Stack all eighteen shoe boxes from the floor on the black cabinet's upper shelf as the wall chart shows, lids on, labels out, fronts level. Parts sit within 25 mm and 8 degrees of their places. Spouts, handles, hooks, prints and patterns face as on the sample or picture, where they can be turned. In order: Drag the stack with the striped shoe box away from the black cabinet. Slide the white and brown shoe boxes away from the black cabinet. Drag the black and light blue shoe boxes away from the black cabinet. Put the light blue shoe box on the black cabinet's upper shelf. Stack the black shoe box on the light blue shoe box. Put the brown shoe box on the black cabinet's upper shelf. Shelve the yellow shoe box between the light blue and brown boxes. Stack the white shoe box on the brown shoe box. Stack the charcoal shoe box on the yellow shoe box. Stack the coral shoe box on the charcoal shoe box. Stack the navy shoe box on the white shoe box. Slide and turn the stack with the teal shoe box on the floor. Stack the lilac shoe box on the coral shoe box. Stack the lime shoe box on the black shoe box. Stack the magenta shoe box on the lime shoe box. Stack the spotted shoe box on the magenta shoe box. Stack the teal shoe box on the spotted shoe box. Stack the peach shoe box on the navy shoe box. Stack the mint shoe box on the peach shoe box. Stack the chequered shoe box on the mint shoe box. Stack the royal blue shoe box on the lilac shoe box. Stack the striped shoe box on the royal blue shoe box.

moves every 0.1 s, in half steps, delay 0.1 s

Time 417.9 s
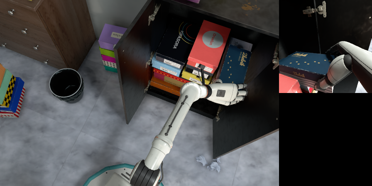C567 R614777380544572554589474462123t521493677i530641679m505633680r482635673l461637651e504737263

R511504525
R507502516r500499500
R503500506m501484499r500504500
R502498501
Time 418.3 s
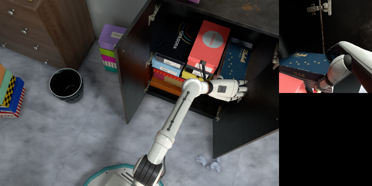C567 R616778385544571555589474462123t521493677i530641679m505633680r482633673l461637651e507741269

Rr500501500
Rr500495500
hold
Rr500501500
hold
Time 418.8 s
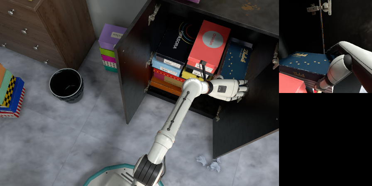C567 R616778385544571555589474462123t521493677i530641679m505633680r482633673l461637651e507741269

R499494497
hold
Rr500498500
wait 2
R498500499r500503500
R498504499
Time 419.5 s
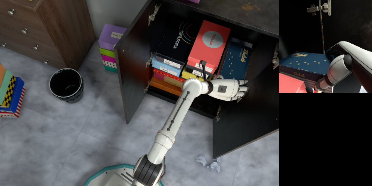C567 R616778385544571555589474462123t521493677i530641679m505633680r482633673l461637651e507741269

R501508498
R501510498r500495500
R499510497
R498510499r500498500
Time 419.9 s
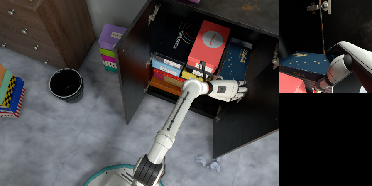C567 R616780385544571555589474462123t521493677i530641679m505633680r482635673l461637651e507741269

R498508499r500504500
R501496498
R501496498
Rr500496500
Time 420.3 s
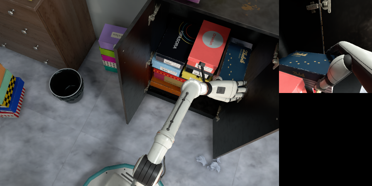C567 R616780385545571555589473462123t521493677i530641679m505633680r482635673l461637651e507741269

hold
Rr500498500
Rr500503500
Rt501522503i499487503m501488500
Rt500507501i499496501m500496500r500499500
Rt500499500i500501500m500501500r500498500
Rt500499500m500501500r500499500l500502499
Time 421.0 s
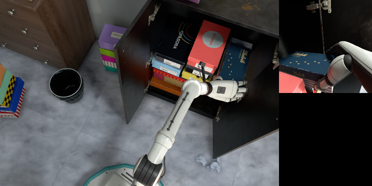C567 R616780385544571555589474462124t522492677i531642679m505634680r482634673l461637651e507741269

Rt500499500i500501500m500502500r500502500l500501500
Rt500499500i500501500m500502500r500503500l500503499
Rt500496499i500505498m500508500r500508500l500503498
Rt501492497i499513494m500514498r500511500l500506497
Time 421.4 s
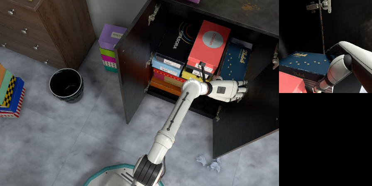C567 R616780385544571555589474462130t521489676i531645678m505637680r482635673l461640650e507741269

Rt500493498i499509496r500513499l500507496
Rt500497499i499503499r500510499l499510494
Ri500496502m501502499
R500492500l499505497
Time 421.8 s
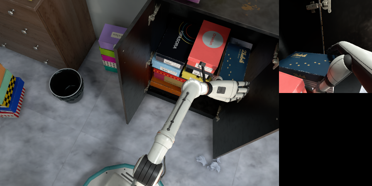C567 R616780385544571555589474462136t521482674i530654675m505650678r482651672l461644647e507741269

R498486499l499505497
R499476497
R499468495
R495462488l499503498
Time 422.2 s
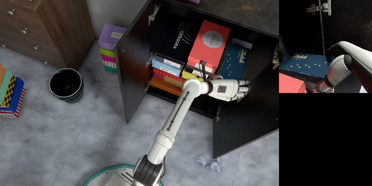C567 R616777385544571555589474462136t521483674i530650676m506651677r482651672l461646646e507741269

R492460479
R486468464
R482480455
R478488447
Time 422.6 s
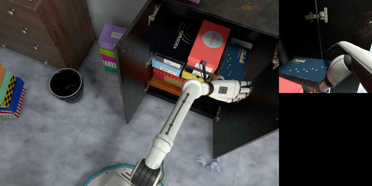C567 R614770380544571555589474462136t521483674i530650676m506651677r482651672l461645647e505738264

R477496445501502503500
R481498449502504508500
R484498456505506515500t500502501i500498501m500497500r500497501l499496502
R488498470506510522500t500507502i500493502m500491500r500491501l500492504
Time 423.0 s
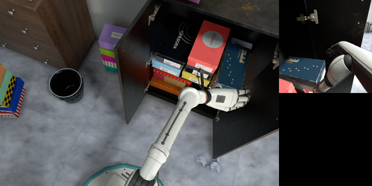C567 R609769369543571556589478460136t521483674i530650676m506650677r482651672l461645647e499733254

R491500481508510526500t500511502i500489502m500489501r500488500l500489505
R493502489509508524500m500489500r500488500l500490504
R494504494508506518500t500510500i500491500m500488500r500488500l499488503
R497508498505504512500t500512500i500488500m500488500r500488500l499488501
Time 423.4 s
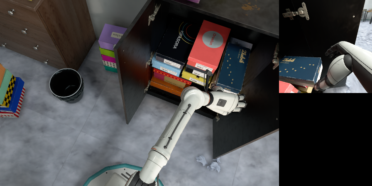C567 R606770365534574558588496453122t521494677i530639678m506637678r482637673l462627655e499732252

R500510500501502505500t500512500i500489500m500487500r500488500
R500514500t500513500i500489500m500488500r500488500l500496498
R502516501t500512500i500488500m500488500r500488500l500494499
R501516503t500512500i500488500m499488500r500488500l500489500
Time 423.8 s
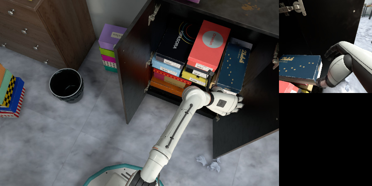C567 R606773366532574559587500452090t521510677i530624678m506620678r482621673l461615655e500732253

R501514503t500511500i500488500m499488500r500488500l500490500
R501512503t500510500i500488500m500488500r500488500l500496500
R502514501t500510500i500488500m500490500r500495500l500498500
R502516501t500510500i500495500m500495500r500495500
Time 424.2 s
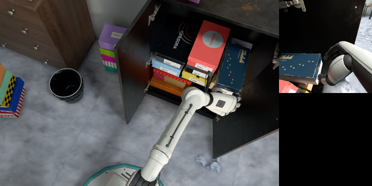C567 R607776367532574559588500452060t521524677i530607678m506605678r482605673l461605655e500733254

R500516500t500503500i500495500m500497500r500496500
R499514502t500503500
R501512503t500502500
R502512504t501512498i500494499m500497499
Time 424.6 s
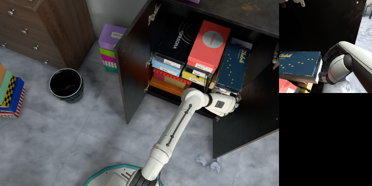C567 R607780367532574559588500452048t521530677i530601678m506600678r482601673l461604655e501733254

R503510506t500501500i500499500m500500501
R504506509t500499500i500501500
R506504513t499496501m500501500
R509500517
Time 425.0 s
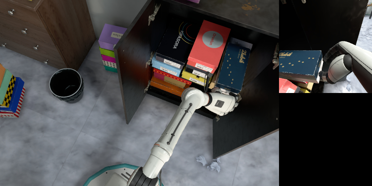C567 R608782369532574558588500452044t522534676i530599678m506600678r482601673l461604655e502734256

R509498519
R514498524
R518498529
R522498534
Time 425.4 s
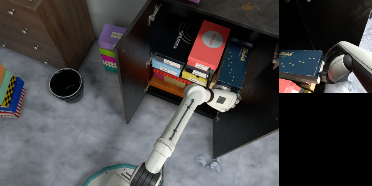C567 R611783374532575558587500452045t521533677i530600678m506600677r482601673l461604655e504736261

R524496538t501500500
R525498540
R525498540
R524498538
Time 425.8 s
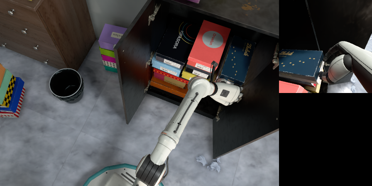C567 R616783383532575558587500452045t521533677i530600678m506600677r482601673l461604655e510742269

R521498531
R516498524
R510498518
R507496511
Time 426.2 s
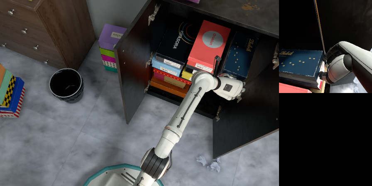C567 R620783389532575558587500452045t521533677i530600678m506600677r482601673l461604655e514750277

R503496506
hold
R500498500
hold
hold
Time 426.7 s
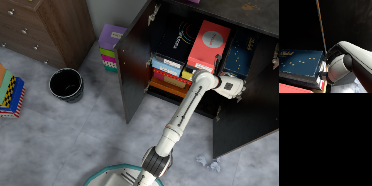C567 R621783391532575558588500452045t521533677i530600678m506600677r482601673l461604655e515752279

R496496491
R494496483
R490496473
R486498464
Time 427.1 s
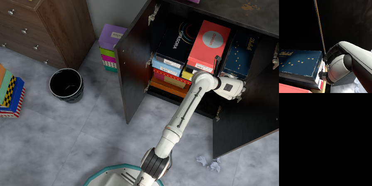C567 R620783389532574559588500452045t522533677i530600678m506600677r482601673l461604655e514750277

R484498460
R484498460
R487500467
R488498472
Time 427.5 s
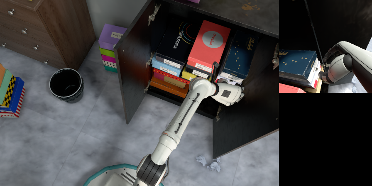C567 R617783381532574559588500452045t522533677i530600678m506600677r482601673l461604655e510743269

R493500484
hold
hold
hold
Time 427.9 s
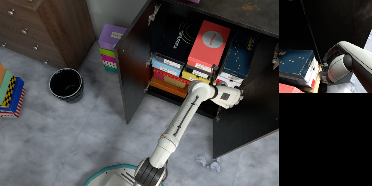C567 R615783378532574559588500452045t522533677i530600678m506600677r482601673l461604655e508740266

R489506503497494501500t500497500i500503500m500503500r500503500l500502500
R476518509494488503500t500491500i500509500m500509500r500509500l500508500
R461532514491480507500t500486500i500513500m500514500r500514500l500513500
R449540519489474507500t500484500i500516500m500516500r500516500l500516500
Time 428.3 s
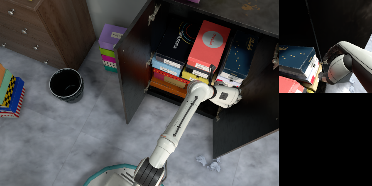C567 R612786380527577558590500457057t522527677i530606678m506606678r482607673l461610655e508740266

R440544518489468507500t500483500i500517500m500516500r500516500l501513500
R432548520489464507500t500487500i500513500m500513500r500513500l501508499
R429548518490464506500t500492500l501503499
R424546518491462504500l500504499
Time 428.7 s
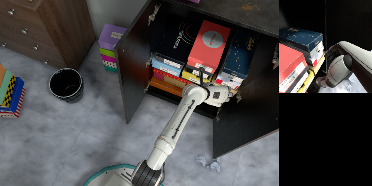C567 R597797384509583555598502480096t521508677i530626678m505626678r482627673l462625656e505738263

R425544516494462503500
R424542515494462503500
R425540514495462501500
R425538514498460499500
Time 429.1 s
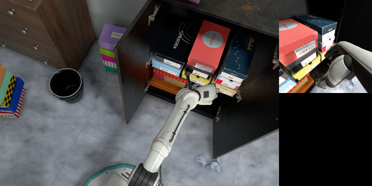C567 R580807388493586551600503508100t521506677i530627678m505627678r482628673l462628655e502736260

R426536512499460497500
R425534509501462494500
R428532508503464490500
R429532507504464489500
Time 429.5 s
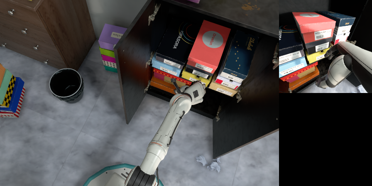C567 R563815391483587547593499537100t521506677i530627678m505627678r482628673l462628655e499734257

R438530503505466487500
R447528499507470483500
R456528495507476481500
R466526494506482482500
